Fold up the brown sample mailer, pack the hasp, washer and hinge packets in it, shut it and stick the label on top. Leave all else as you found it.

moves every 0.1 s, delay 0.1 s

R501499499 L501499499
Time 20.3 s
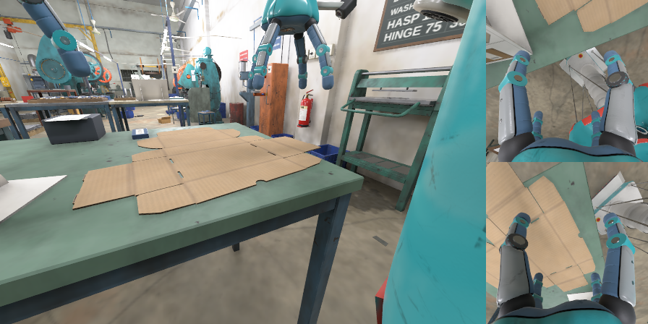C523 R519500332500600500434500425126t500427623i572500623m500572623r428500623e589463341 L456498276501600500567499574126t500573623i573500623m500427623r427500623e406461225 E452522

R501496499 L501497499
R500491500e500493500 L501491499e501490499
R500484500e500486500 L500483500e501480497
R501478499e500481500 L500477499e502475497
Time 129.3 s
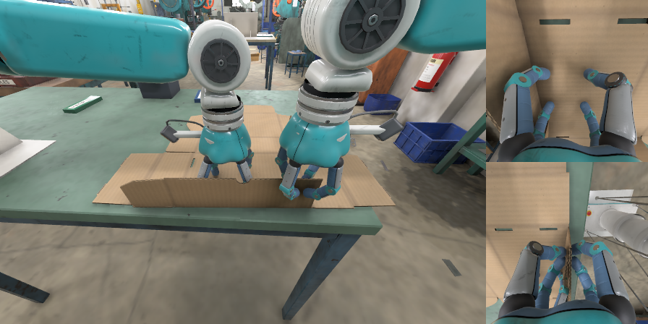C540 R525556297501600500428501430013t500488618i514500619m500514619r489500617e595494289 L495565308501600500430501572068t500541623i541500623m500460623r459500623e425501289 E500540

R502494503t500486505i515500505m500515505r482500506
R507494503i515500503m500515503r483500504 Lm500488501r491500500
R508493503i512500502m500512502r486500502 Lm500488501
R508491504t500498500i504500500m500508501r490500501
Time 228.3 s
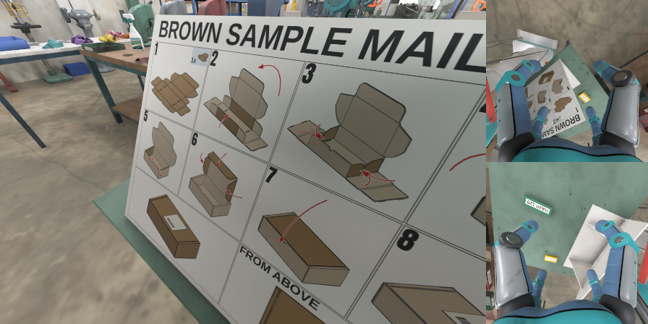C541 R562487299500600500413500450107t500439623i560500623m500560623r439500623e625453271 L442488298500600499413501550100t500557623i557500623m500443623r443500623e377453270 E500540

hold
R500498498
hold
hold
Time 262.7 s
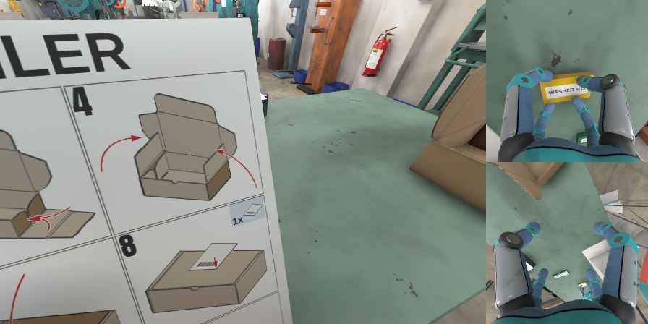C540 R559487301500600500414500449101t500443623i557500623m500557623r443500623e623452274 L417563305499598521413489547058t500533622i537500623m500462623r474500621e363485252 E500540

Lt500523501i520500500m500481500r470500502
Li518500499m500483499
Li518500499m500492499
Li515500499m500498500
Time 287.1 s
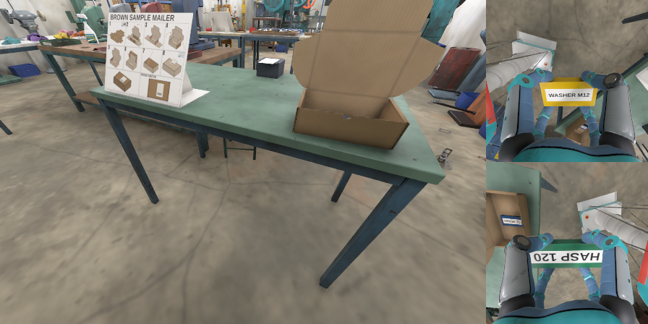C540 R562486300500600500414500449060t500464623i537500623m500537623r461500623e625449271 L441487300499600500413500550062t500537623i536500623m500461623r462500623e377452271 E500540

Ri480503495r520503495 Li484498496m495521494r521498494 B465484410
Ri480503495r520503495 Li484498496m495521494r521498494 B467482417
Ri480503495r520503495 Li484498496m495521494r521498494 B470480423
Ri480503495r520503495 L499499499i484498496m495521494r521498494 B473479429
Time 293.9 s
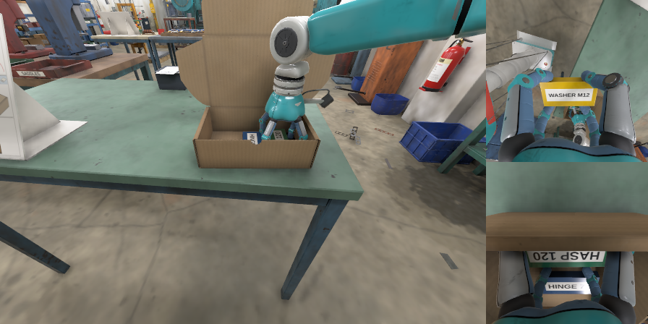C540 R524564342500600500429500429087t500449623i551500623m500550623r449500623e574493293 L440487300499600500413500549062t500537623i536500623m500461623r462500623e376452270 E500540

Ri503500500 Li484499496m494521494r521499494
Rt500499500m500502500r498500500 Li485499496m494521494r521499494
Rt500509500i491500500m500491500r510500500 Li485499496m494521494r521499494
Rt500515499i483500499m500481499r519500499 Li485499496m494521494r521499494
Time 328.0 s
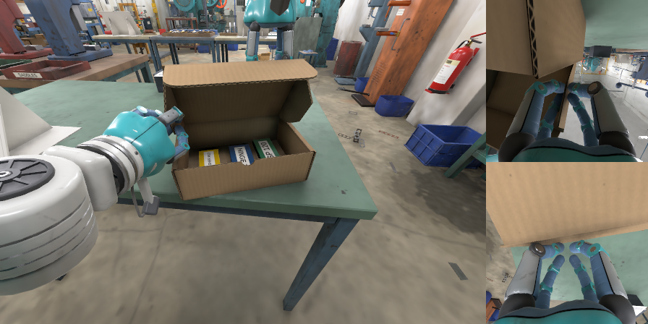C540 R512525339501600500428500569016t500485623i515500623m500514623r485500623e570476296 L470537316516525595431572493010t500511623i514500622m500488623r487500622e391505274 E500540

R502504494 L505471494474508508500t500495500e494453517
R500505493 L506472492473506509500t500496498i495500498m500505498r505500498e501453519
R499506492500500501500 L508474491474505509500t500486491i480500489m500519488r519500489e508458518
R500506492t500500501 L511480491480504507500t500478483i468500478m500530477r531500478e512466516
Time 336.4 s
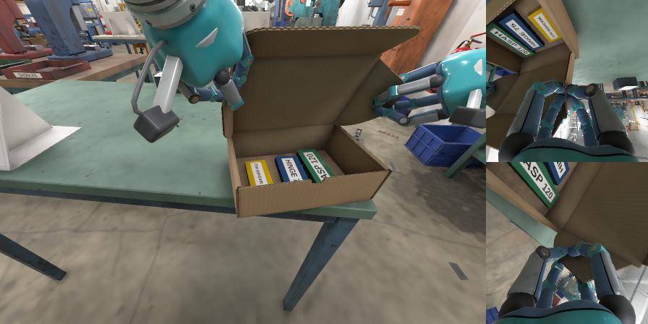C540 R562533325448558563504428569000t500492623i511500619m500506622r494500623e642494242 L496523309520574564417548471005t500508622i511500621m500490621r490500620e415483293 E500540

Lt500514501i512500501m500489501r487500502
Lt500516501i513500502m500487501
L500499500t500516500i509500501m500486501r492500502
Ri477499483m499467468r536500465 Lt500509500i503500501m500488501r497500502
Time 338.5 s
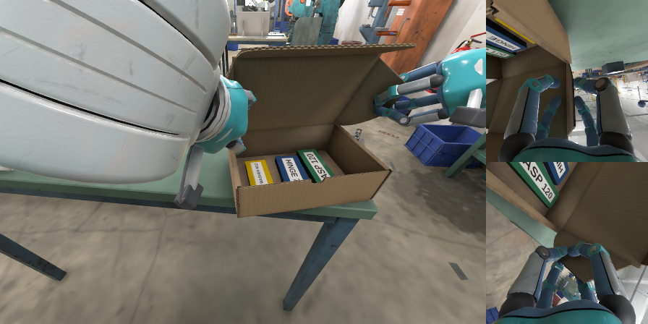C540 R562533325448558563504428569000t500492622i510500619m500506623r494500623e642494242 L495534310509554584417550476031t500522623i522500623m500478623r477500623e424491292 E500540

Rt499524482i478499484m497467468r537499463
Rt499524482i478499484m497467468r537499463 Lt500499500i495500500m500505500r505500500
Rt499524482i478499484m497467468r537499463 Lt500502500i495500500m500505500r505500500
Rt499524482i478499484m497467468r537499463 Li495500500m500505500r505500500
Rt499524482i478499484m497467468r537499463 Li495500500m500505500r505500500
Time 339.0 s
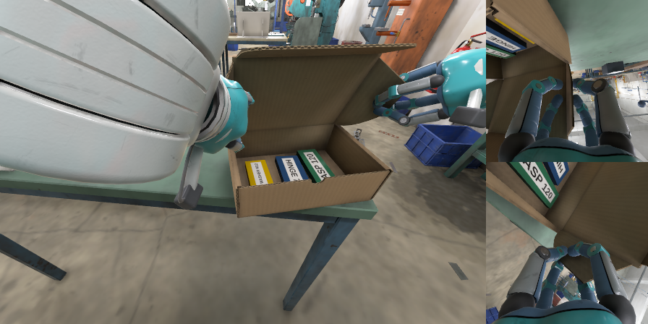C540 R562533325448558563504428569000t500492622i510500619m500506623r494500623e642494242 L495534310509554584417550476025t500521623i516500623m500483623r482500623e424491292 E500540

Rt499524482i478499485m497467469r537499463 Li494500500m500505500r501500500
Rt499524482i478499485m497467469r537499463 Li494500500m500505500
Rt499524482i478499485m497467468r537499463 Li494500500m500505500
Rt499524482i478499485m497467469r537499463 Li494500500m500505500
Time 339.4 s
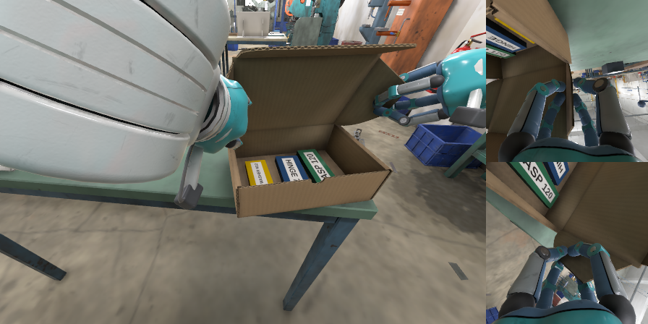C540 R562533325448558563504428569000t500492622i510500619m500506623r494500623e642494242 L495534310509554584417550476020t500522623i510500624m500488623r483500624e424491293 E500540

Rt499524482i478499485m497467468r537499462 Li494500500m500505500
Rt499524482i479499485m497467468r537499462 Li494500500m500506500
Rt498524482i479499485m497467468r537499462 Li495500499m500506500
Rt498524482i479499485m497467468r537499462 Lt500490496i485500491m500514492r514500493
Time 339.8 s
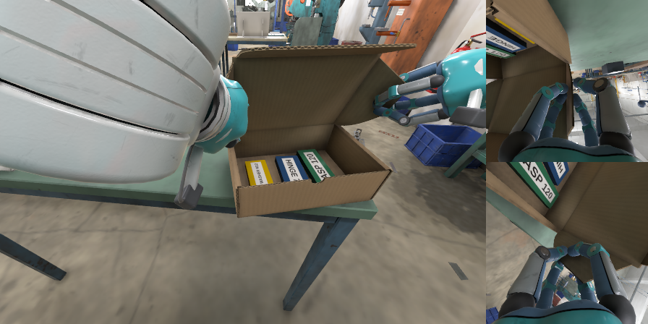C540 R562533325448558563504428569000t500492622i510500619m500506623r494500623e642494242 L495534310509554584417550476017t500522623i506500625m500492625r483500624e424491292 E500540

Rt498524482i479499485m497467468r537499462 Lt500480490i472500478m500527479r527500483
Rt498524482i479499485m497467468r537499462 Lt500473483i464500463m500535464r536500471
Rt498524482i479499485m497467468r537499462 Lt500482488i466500467m500532469r530500476
Rt498524483i479499486m497467469r537499462 Lt500490494i471500475m500527477r523500483
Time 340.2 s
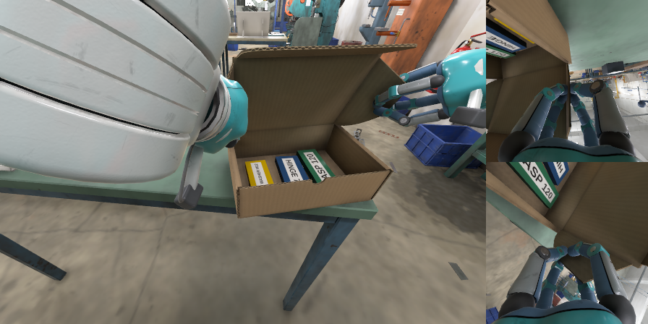C540 R562533324448558563504428569000t500492622i510500619m500506623r494500623e642494242 L495534310509554584417550476003t500511619i505500624m500495623r490500621e424491292 E500540

R499498499500502500500t498524483i479499486m496467469r537499462 L501499500500499500500t500489493i469500472m500529474r526500480
R498498499498506501500t498524482i479499485m496467468r537499461 L502498501499496499500t500486491i466500467m500532470r529500476
R496498499496512504500t498524482i479499486m496467469r537499462 L503497502498493497500t500485489i465500465m500533468r530500474
R493497499495519506500t498524482i479499486m496467469r537499462 L504497503497489496500t500485490
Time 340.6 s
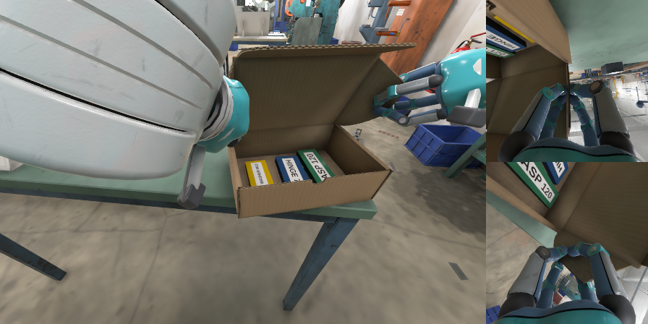C540 R561533324451558565509430570000t500492623i510500619m500506623r494500623e641498242 L495534311506555583419551473003t500511619i505500623m500495623r490500621e425492292 E500540

R491497499494524507500t498524482i479499486m496467469r537499462 L505496505496486495500e515506499
R491496500494526507500t498524482i480498486m496467469r537499461 L506496506496485495500r530499474
R489496502494528507500t498524482i479498486m496467469r537499461 L506496508496484495500r530499474
R486496505494530507500t498524482i479498486m496467469r537499461e461535525 L506496511495482495500r530499474
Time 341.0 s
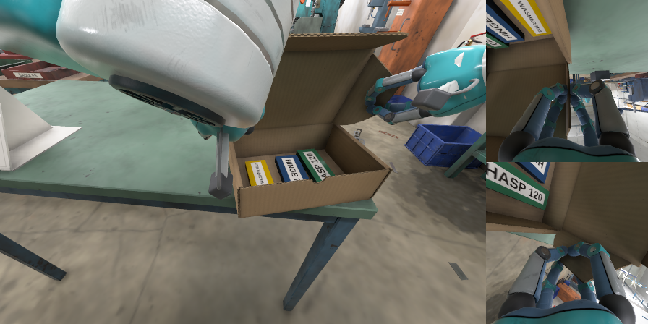C540 R558532324469561573540438568000t500493623i511500619m500506623r494500623e630515246 L497533313494560580430555454003t500511619i505500623m500494623r490500621e432495292 E500540

R485495508494529506500t498524482i479498486m496467469r537499461 L505496514495482496500
R486495511495526505500t498524482i479498486m496467469r537499461 L503497517497484496500
R488496513497520503500t498524482i479498486m496467469r537499461 L502498517498488497500
R492497514499511501500t498524482i479498486m496467469r538499461 L500499518500494499500
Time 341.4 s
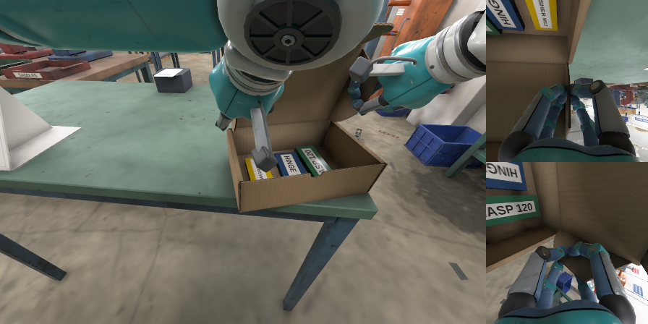C540 R552531329494565576569448550000t500493623i511500619m500506623r494500623e613524258 L499532319480565573447556436003t500511619i504500623m500494623r490500621e438497291 E500540

R495498515501504500500t498524482i480498486m496467469r538499461 L498499519
R496499516t498524482i480498486m496467469r538499461 L496500520502500501500
R496499518502501500500t498524482i480498486m496467469r538499460 L495501521503501501500r530499474
R498500519503500501500t498524482i480498486m496468469r538499460 L495502521504501501500r530499474
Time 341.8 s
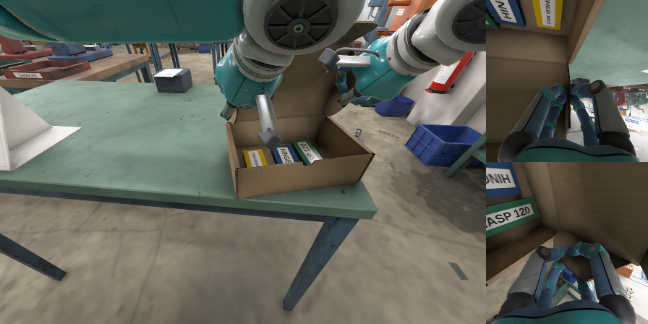C540 R550531336499565576572448545000t500493623i510500619m500506623r494500623e608524262 L499532327478565573449557435003t500511619i504500623m500494623r490500621e437495291 E500540

R500501516504500501500t498523482i480498486m496468469r538499460e500497503 L496502518503501501500r530498474
R501500508t498523482i480498486m496468469r538499460e502497501 L497501509r530498474
Rt498523482i480498486m496468469r538499460e501499500 Lt500486490r530498473
Rt498523483i480498487m496468469r538499460 Lr530498473
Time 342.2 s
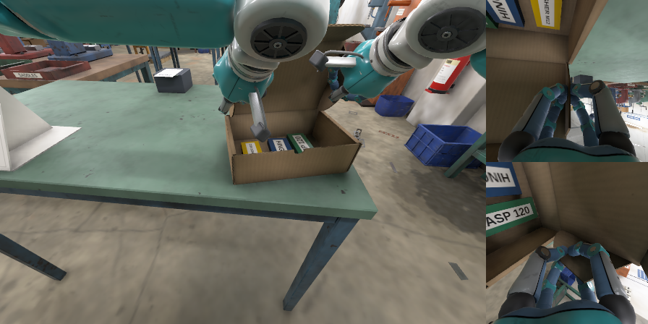C540 R550532342498562579573447543000t500493622i511500619m500506623r494500623e608524263 L498533333479562576448558438003t500511619i504500623m500494623r490500621e436495291 E500540

Rt498523483i480498487m496468469r538499460 Lr530498473
R501500499502500501500t498523483i480498487m496468469r538499460 L499501499503499501500r530498474
R501504497507499502500t498523483i480498487m495468469r538499460 L501505496508497501500r530498474
R502507496512499502500t498523483i480498487m495468469r538499460 L502508495512496501500r530498473e511506497
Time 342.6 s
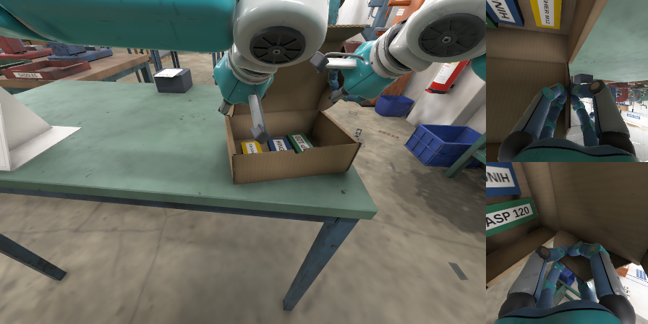C540 R550533341497558581573446541000t500493623i511500619m500506623r494500623e609525261 L498533332478558579448561440003t500511619i504500623m500494623r490500621e437496291 E500540

R502508497513500502500t498523483i480498487m495468469r538499460 L501509496513496501500t499486491r530498473
R501508499512500502500t498523483i480498487m495468469r538499460 L500509498513498502500t499486491r530498473
R500509499512500502500t498523483i480498487m495468469r538499460 L499510499512500503500t499486491r530498473
R500509499512500502500t498523483i480498487m495468469r538499459 L498509500511502503500t499486491r530498473
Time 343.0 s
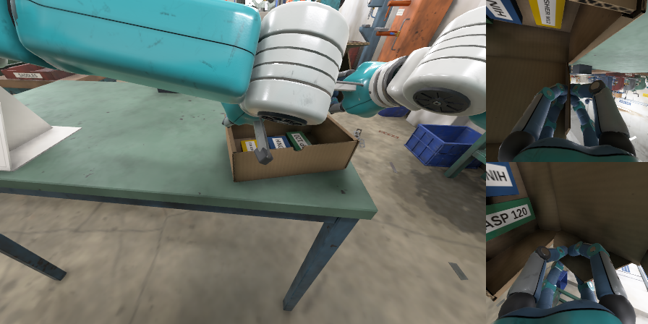C540 R550536341495542591574441532000t500493623i511500619m500506623r494500623e611530252 L498537332475542587448570451003t500511619i504500623m500494623r490500620e440499290 E500540

R500508499511500501500t498523483i481498487m495468469r538499459 L497508501510503504500t499486491r530498473
R499506499508501500500t498523483i481498487m495468469r538499459 L496506503508505503500t499486491r530498473
R497503500504502500500t498523483i481498487m495468469r538499459 L495504504505505502500t499486491r531497473
R494501500502503499500t498523483i481498487m495468469r538499459 L492502504503505501500t499486491r531497473
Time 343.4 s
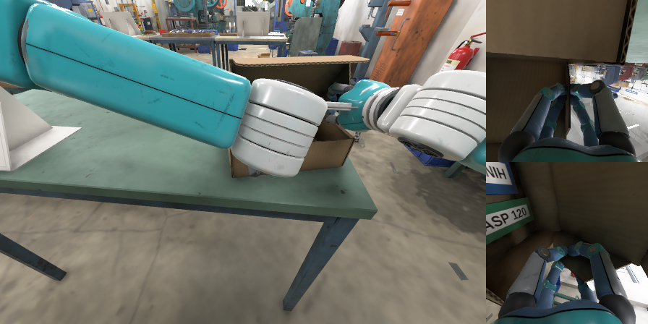C540 R550539341496530595575438523000t500493623i511500619m500506623r494500623e609534247 L497540333480530593442573464003t500511619i504500623m500494623r490500620e439500290 E500540

R491501500502503499500t498523483i481498487m495468469r538499459 L490501505502505501500t499486491r531497473
R488501500502503499500t498523483i481498487m495468469r538499459 L487501505502505501500t499486491r531497473
R485500500501503499500t498523483i481498488m495468469r538499459 L484501506502505501500t499486491r531497473e482493503
R482500499501503499500t498523483i481498488m495468469r538499459 L481501507502505501500t499486491r531497473e479492503
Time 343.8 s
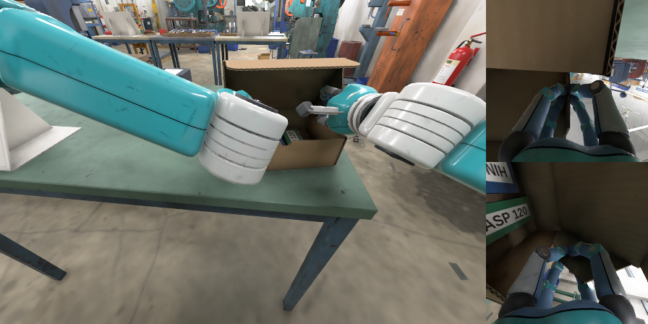C540 R546540341500528596575436518000t500492623i510500619m500506623r494500623e602537248 L492540335487527595438573471003t500511619i504500623m500494623r490500620e431498291 E500540

R480499499t498523483i482498488m495468469r538499459 L479500508501504501500t499486491r531497473e477492502
R478499499501502500500t498523483i482498488m495468469r538499459 L477500509500504501500t499486491r531497472e476492501
R476498500501503500500t498523483i482498488m495468469r538499458 L476499509500504501500t499486491r531497473e476490501
R478498499t498523483i482498488m495468469r538499458 L479500508t499486491r531497473
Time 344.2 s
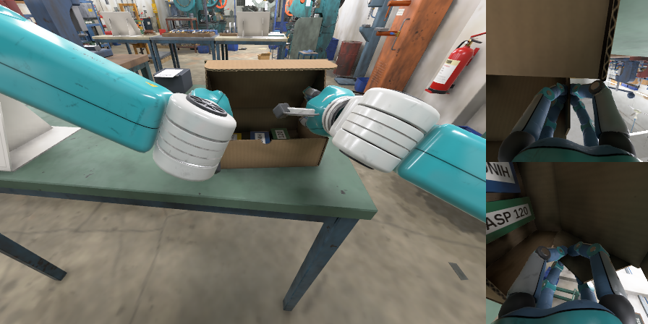C540 R537540341504527596575436514000t500492623i510500619m500506623r494500623e593540250 L482541339493526596435572476003t500511619i504500623m500494623r490500621e421494291 E500540

R488498499t498523483i482498488m495468469r538499458 L489499504500501500500t499487491r531497472
R497498499501500500500t498523483i482498488m495468469r538499458 Lt499487491r531497472
Rt498523483i482498488m495468469r538499458 Lt499487491r531497472
Rt497523483i482498488m495468469r538499458 L501500499t499487491r531497472
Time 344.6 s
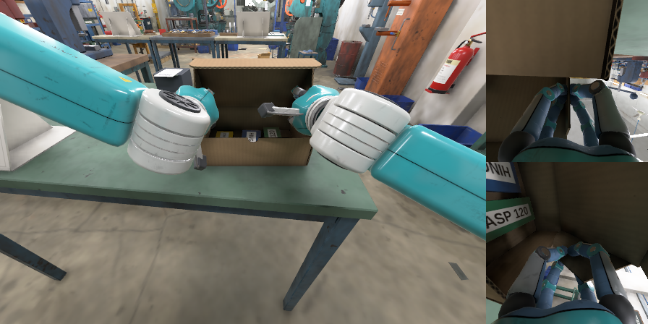C540 R534540341505526596575436513000t500492623i510500619m500506622r494500623e590540251 L479540340494526596435572477003t500511619i505500623m500494623r490500621e418492291 E500540

R500499499t499514492i490499494m498480486r526499480 Lt499487491r531497472
Rt500501500i499500500m500498499r503500499 Lt499487492r531497472
Rt500499500i501500500m500501500r499500500 Lt499487492r531496472
R500499500t500498499i503500500m500502499r498500499 Lt499487492i465500465r531496472
Rt500497499i504500500m500503499r497500499 Lt499487492r531496472
Rt500492499i509500501m500510499r490500499 Lt499487492r531496472
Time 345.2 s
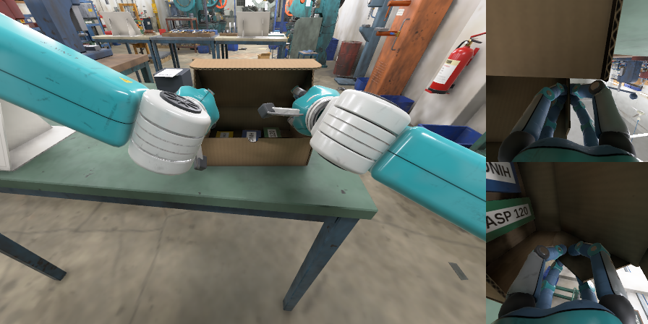C540 R534540341505526597575436513006t500489623i513500619m500509623r491500623e590541251 L480540340494526596435572477003t500511619i505500623m500494623r490500621e418493291 E500540

Rt500489500i514500503m500513500r487500500 Lt499487492i465500464r530496473
Rt500492500i510500503m500513500r486500500 Lt499487492r530496473
Ri505500503m500506501r489500500 Lt499487492r530496473
Ri499500501r496500500 Lt499487492i464500464r531496473
